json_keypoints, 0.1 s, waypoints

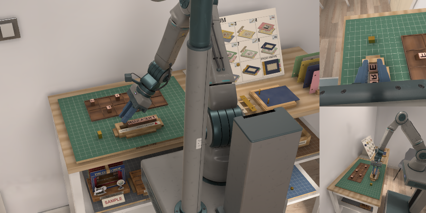R 464 194 900, -1 65 -76, 100 1 -1, 19. Base. Camera -822 492 1932, 76 -26 -60, -33 -94 -1
{"arm": {"points": [465.6, 116.5, 992.0, 444.7, 193.7, 900.5, 483.5, 194.2, 900.3]}, "base": [0.0, 0.0, 0.000]}

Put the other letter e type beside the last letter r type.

{"arm": {"points": [465.6, 116.2, 975.8, 454.2, 193.7, 884.4, 474.2, 193.9, 884.2]}, "base": [-0.2, 0.0, 0.000]}
